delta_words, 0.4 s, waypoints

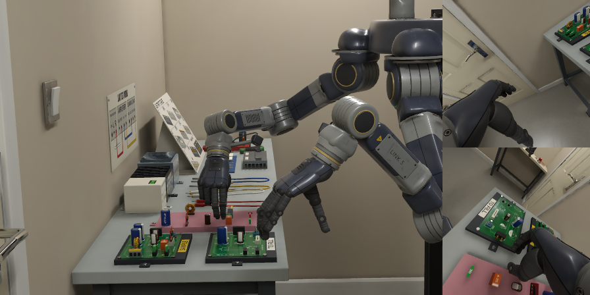R -15 478 1849, 1 100 7, -18 7 -98, 25, tips 15 27 124, 22 66 125, 7 66 125, -10 42 62, -21 39 57. L 124 383 1336, 0 100 0, 99 0 13, 96, tips 15 12 123, 21 -106 124, 4 -106 125, -13 -107 122, -28 -104 102. Base. Camera 1339, -1 17 99, 100 3 0

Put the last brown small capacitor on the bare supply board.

R left 36 down 6 away 48 tipnear 3 cw 7 tipleft 1 close 1t500500500i500500500m500500500r500500503l501500502 L right 0 tipaway 0 B500500500
